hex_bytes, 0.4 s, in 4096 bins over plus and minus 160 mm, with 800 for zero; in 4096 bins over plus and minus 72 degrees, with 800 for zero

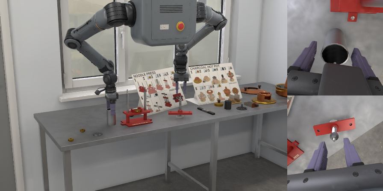R 240 589 2358, 1 100 0, 100 -1 -2, 38. L -206 681 2233, 0 100 0, 34 0 -94, 80. Base. Camera 1529, 0 25 97, 100 0 0

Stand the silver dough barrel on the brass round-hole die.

8008008008008008009818028058277F87FD800262800800800
